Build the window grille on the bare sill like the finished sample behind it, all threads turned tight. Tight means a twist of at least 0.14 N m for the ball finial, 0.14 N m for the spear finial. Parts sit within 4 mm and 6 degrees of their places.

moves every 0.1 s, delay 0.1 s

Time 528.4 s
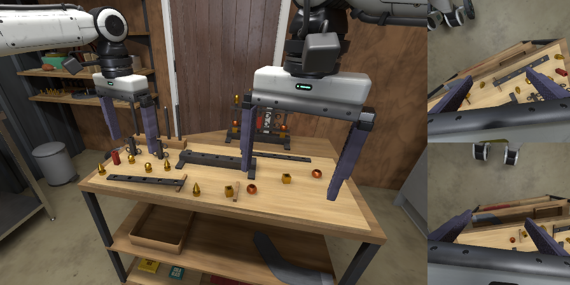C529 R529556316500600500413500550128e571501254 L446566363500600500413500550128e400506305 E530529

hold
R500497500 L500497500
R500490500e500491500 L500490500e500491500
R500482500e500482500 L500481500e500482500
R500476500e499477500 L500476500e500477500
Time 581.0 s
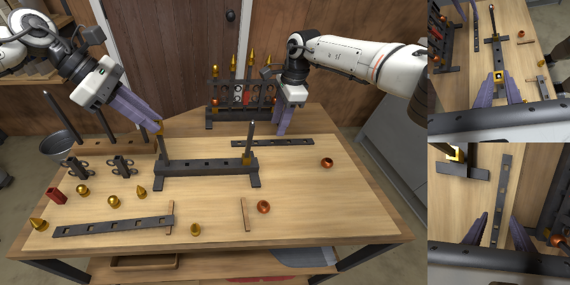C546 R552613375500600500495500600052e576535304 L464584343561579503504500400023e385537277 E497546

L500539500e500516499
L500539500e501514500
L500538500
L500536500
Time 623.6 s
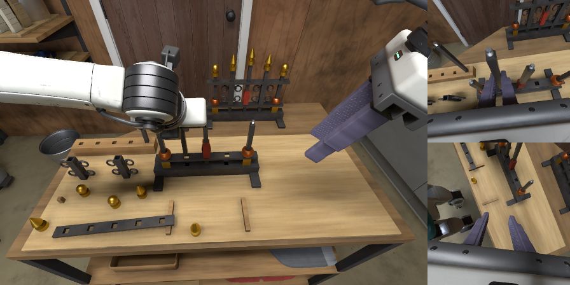C546 R542564309470594515546500589048e626516262 L478586346498577564600500504012e407520290 E497546

L500501500
L500503500500500501500
L501505500
L501505500
L500505500
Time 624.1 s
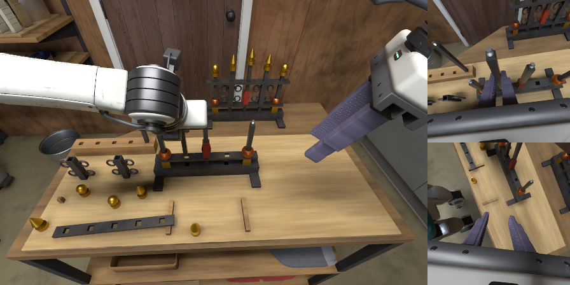C546 R542564309470594515546500589048e626516262 L478588346497577564600500504012e408521291 E497546

L500505500
L500505499
L500505499
L500505500
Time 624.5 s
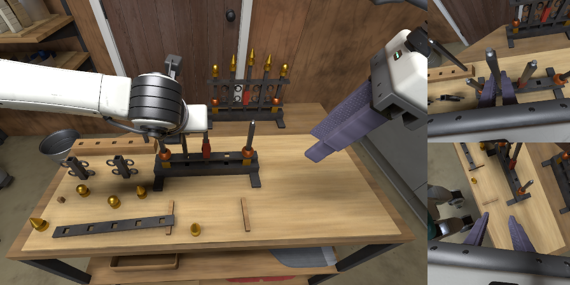C546 R542564309470594515546500589048e626516262 L478590346497577564600500504012e408523291 E497546

L500505500
L500505500
L500504499
L500504499e503500501
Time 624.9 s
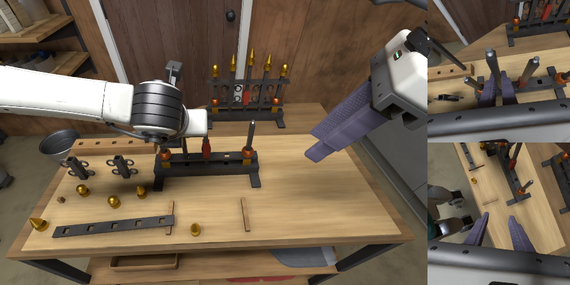C546 R542564309470594515546500589048e626516262 L478593347497577564600500504012e408524291 E497546

L500505500e503500501
L500505500e503502501
L500505500e502503501
L500505499e502503501
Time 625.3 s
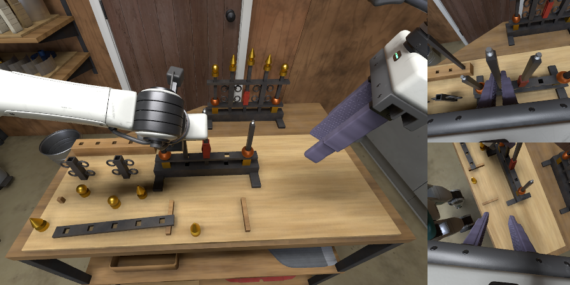C546 R542564309470594515546500589048e626516262 L478595347497577564600500504012e408525292 E497546

L500505499e502503501
L500505500500500500500e502504501
L500505500e502503501
L500505500e502503501
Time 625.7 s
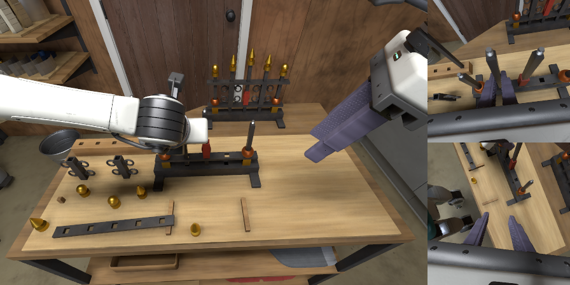C546 R542564309470594515546500589048e626516262 L478597346497577564600501504012e409526292 E497546

L500504500e502503501
L500505500e499501500
L500505500e500501500
L500505500
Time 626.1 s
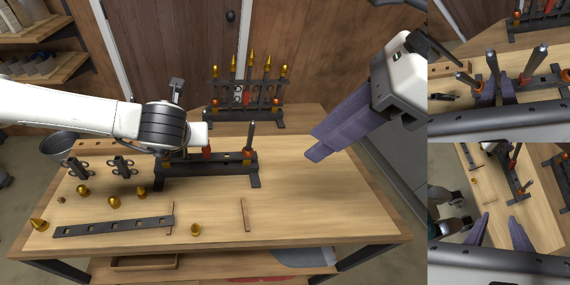C546 R542564309470594515546500589048e626516262 L478600347497577564600500504012e409527292 E497546

L500504500
L500505500
L500505500
L500505500
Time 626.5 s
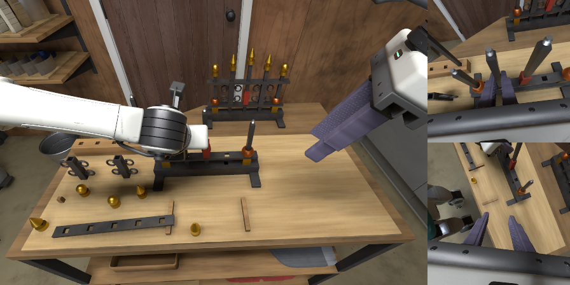C546 R542564309470594515546500589048e626516262 L478602347497577564600501504012e409528293 E497546

L500504500
L500505500
L500505500
L500504500
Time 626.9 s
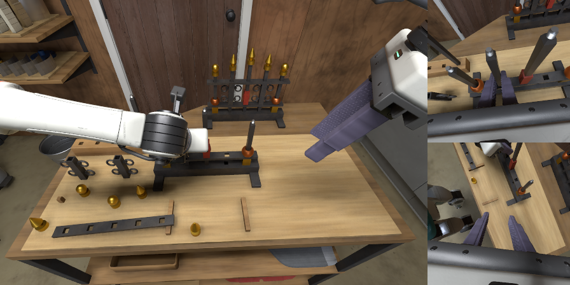C546 R542564309470594515546500589048e626516262 L478604347497577564600501504012e410530293 E497546

hold
hold
R517500501 L500501500500500500512
R533499502
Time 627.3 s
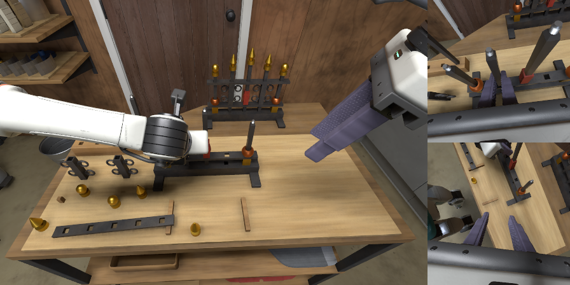C546 R542564309470594515546500589048e626516262 L478605347497577564600501504012e410530293 E497546

R537499502
R530500502
R517501501
R506501500 L500498498
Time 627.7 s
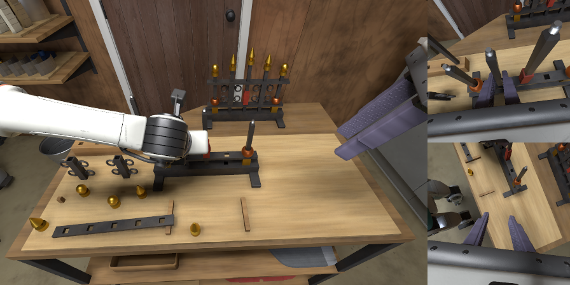C546 R556563310469594516546500589048e631523254 L478606347497577564600501504024e410530293 E497546

L500488490
L501476481
L502470475
L501468473e497478495
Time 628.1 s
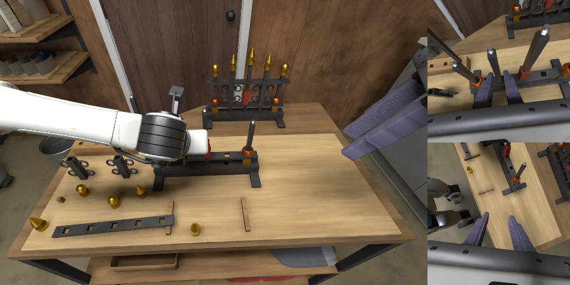C546 R557564310470594515546500589048e632524253 L479600342497577564600500504024e409528292 E497546

L501467473
L500466475499500500514
L493465486498500500500
L485464499496500500500
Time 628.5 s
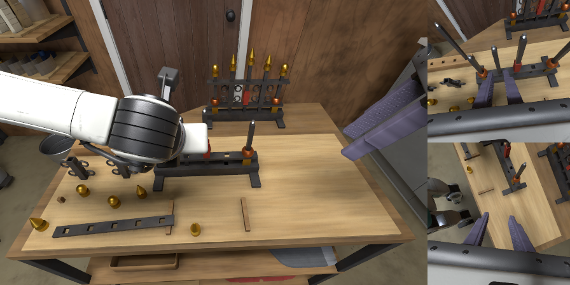C546 R557564310470594515546500589048e632524253 L479584330497577564600500504024e405517289 E497546

L476469514494500500500
L470476527494499500500
L466486534494499500500
L464496536494500500500e481505488
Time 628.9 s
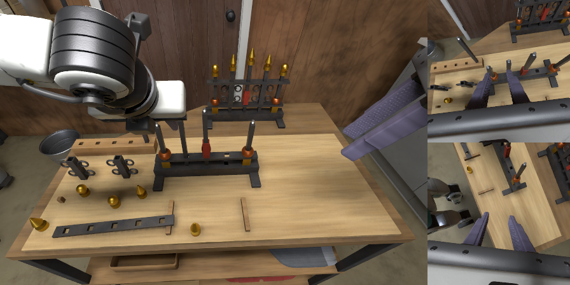C546 R557564310470594515546500589048e632524253 L468572337497582557600500505038e395515282 E497546

L464503537493500499500e485507491
L464508536494500499500
L466517533494500500500
L470525529494500500500
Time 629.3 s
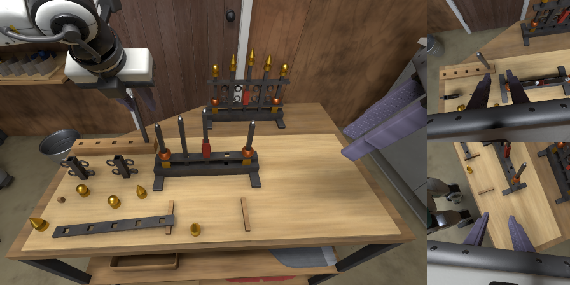C546 R557564310470594515546500589048e632524253 L454573351498587549600499505038e391518279 E497546

L477526523495500500500
L483521516497500500500
L492512509
hold
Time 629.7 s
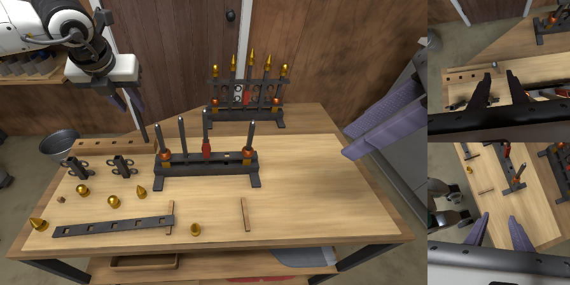C546 R557564310470594515546500589048e632523253 L443583361499591542600499505038e390523280 E497546

hold
hold
hold
hold
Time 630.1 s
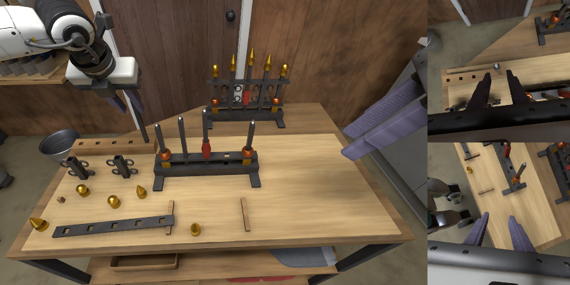C546 R557564310470594515546500589048e632524253 L443584362498591542600500505038e390524281 E497546

L499512506
L499524511500501501500
L499529512
L500525512500500500500
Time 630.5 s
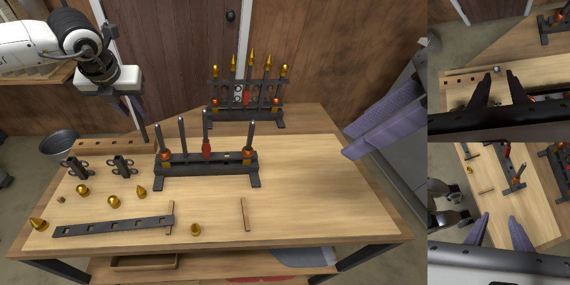C546 R557564310470594515546500589048e632524253 L442591365498591542600500504038e391526282 E497546

L500519509
L499513506
L500507503
hold
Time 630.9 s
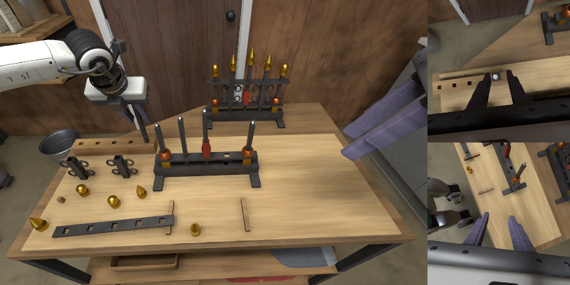C546 R557564310470594515546500589048e632524253 L442598369498591542600500504038e394531284 E497546

hold
L500499500500500500462
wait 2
L500500500
hold
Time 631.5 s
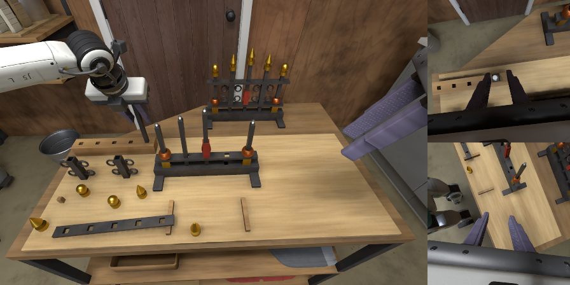C546 R557564310470594515546500589048e632524253 L442598369498591542600500504029e394531284 E497546

hold
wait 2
L500498500
L500486500
L500472500e501486499
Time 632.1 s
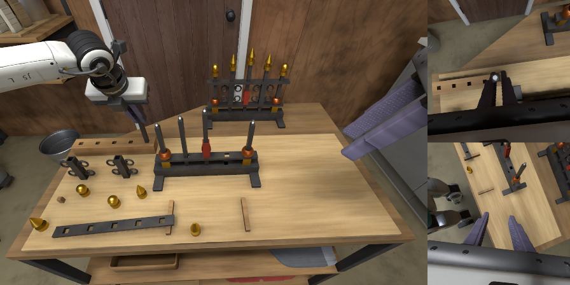C546 R557564310470594515546500589048e632524253 L442598369498591542600500504012e394530284 E497546

L500467500e501483498
L501472499e502485499
L501484500e501492499
hold
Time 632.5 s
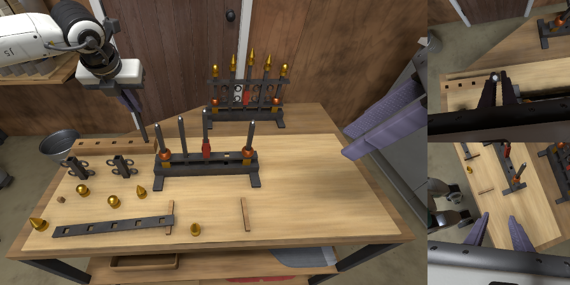C546 R557564310470594515546500589048e632524253 L442587369498591542600500504012e394525284 E497546

hold
R500499500
L500496500
L500483499
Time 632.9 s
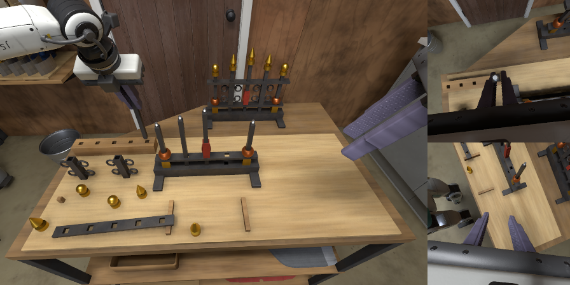C546 R557563310470594515546500589048e632523253 L442585369498591542600500504012e394524284 E497546

L501469497
L507465485
L513470471
L518478460
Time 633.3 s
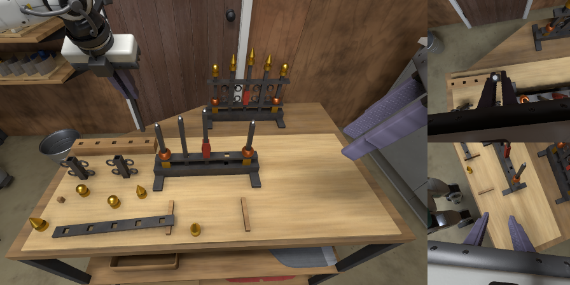C546 R557563310470594515546500589048e632523253 L444574364498591542600500504012e394520282 E497546

L521484454
L522488451
L524489451
L528490453e504485497
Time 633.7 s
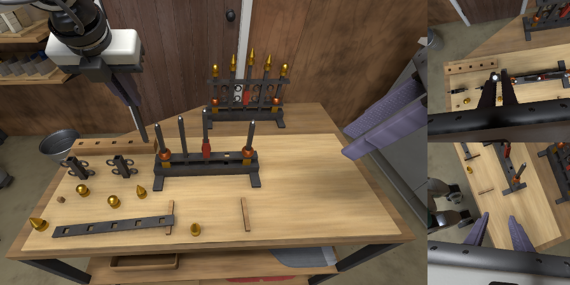C546 R557563310470594515546500589048e632523253 L453567345498590543600500504012e391515278 E497546

L533491457e512483503
L539493463e522483509
L545495468
L549499476
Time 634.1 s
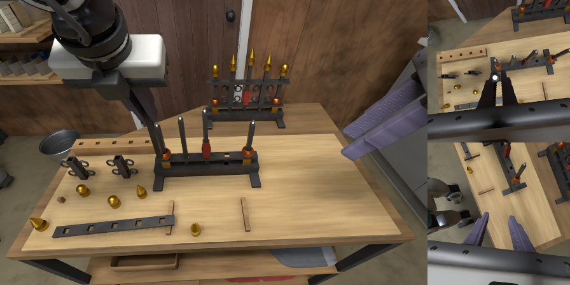C546 R557564310470594515546500589048e632523253 L468563327498591542600501504012e396508279 E497546

L552500485
L552505497
L550510510
L542515526
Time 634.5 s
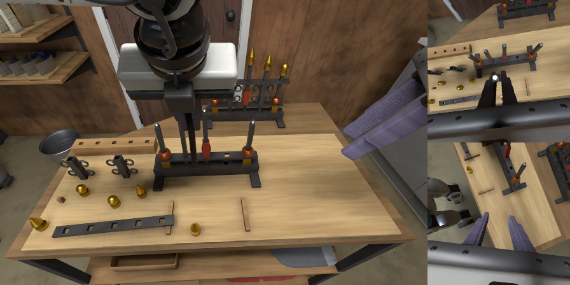C546 R557563310470594515546500589048e632523253 L491564323497591542600501504012e415504287 E497546

L533516538
L526518544
L522519544501500499500
L516520534
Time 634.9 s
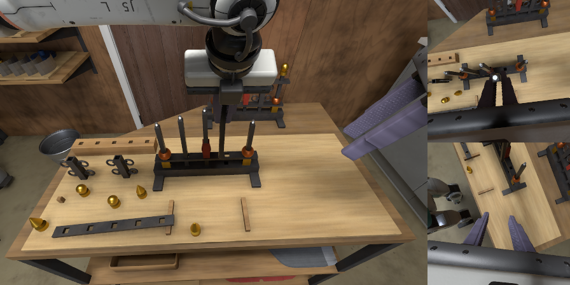C546 R557563310470594515546500589048e632523253 L505572339497591541600501505012e432509293 E497546

L509519521
L502511510
hold
L499499501
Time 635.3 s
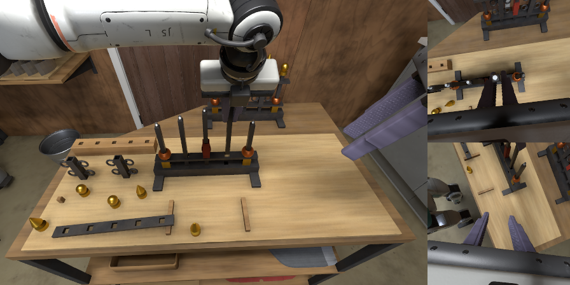C546 R557563310470594515546500589048e632523253 L508579347498591542600500505012e438514296 E497546

hold
L500500500
L500502500
L500504500
L500504500
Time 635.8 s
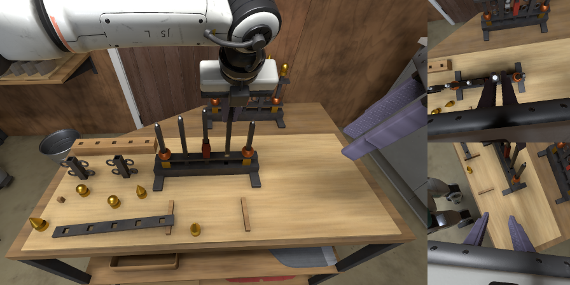C546 R557563310470594515546500589048e632523253 L508579347498591542600500505012e438515296 E497546

L500504500
L500505500
L500506500
L500505500
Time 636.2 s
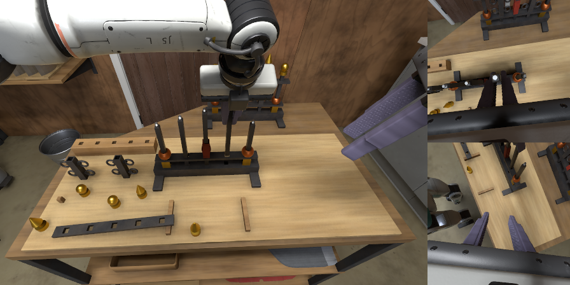C546 R557563310470594515546500589048e632523253 L508582347498591542600500505012e438516296 E497546

L500505499
L500505499e500499500
L500505500
L500504500
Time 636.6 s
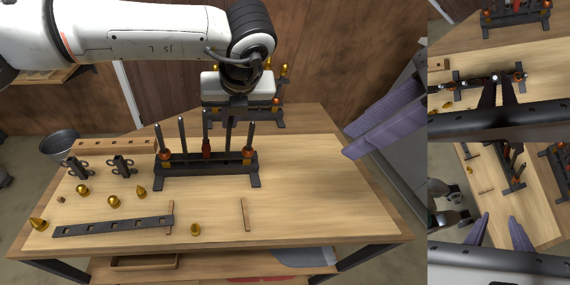C546 R557563310470594515546500589048e632523253 L508584347498591542600500505012e438517296 E497546

L500505500
L500505500
L500505500
L500504499
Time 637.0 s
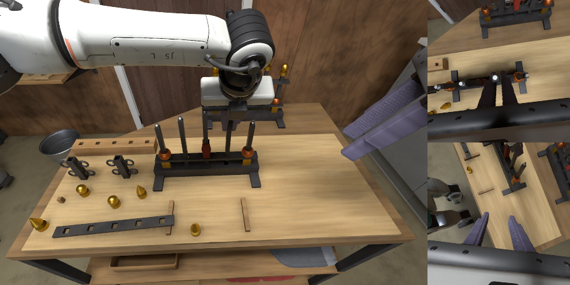C546 R557564310470594515546500589048e632524253 L508587347498591542600500505012e438518297 E497546

L500504499
L500505500
L500505500
L500505500
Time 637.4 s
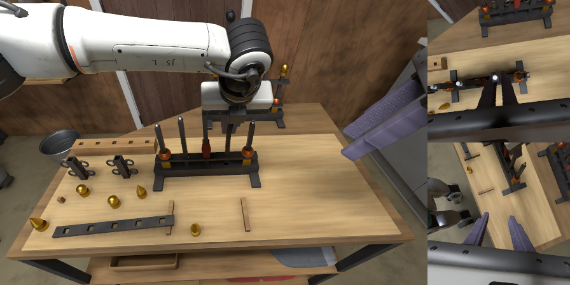C546 R557564310470594515546500589048e632524253 L508589347498591542600500505012e438519297 E497546

L500505500
L500505500
L500505500
L500505500
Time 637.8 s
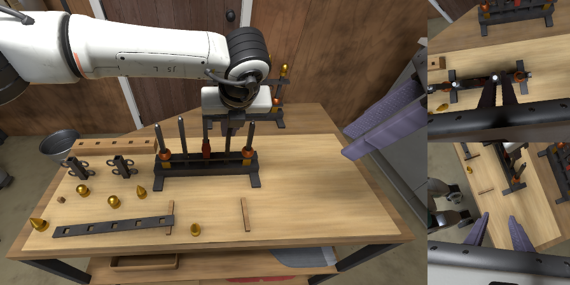C546 R557564310470594515546500589048e632524253 L508592347498591542600500505012e438520297 E497546

L500505500
L500505500
L500505500
L500504500
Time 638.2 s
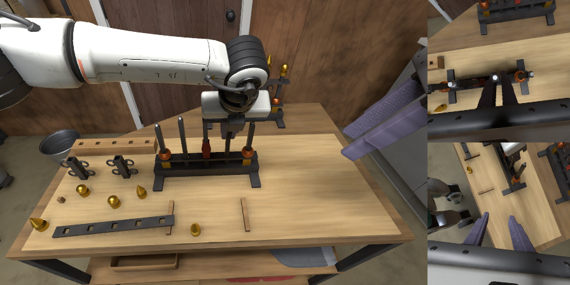C546 R557564310470594515546500589048e632524253 L508594347498591542600500505012e438521298 E497546

L500504500
L500505500
L500505500
L500505500
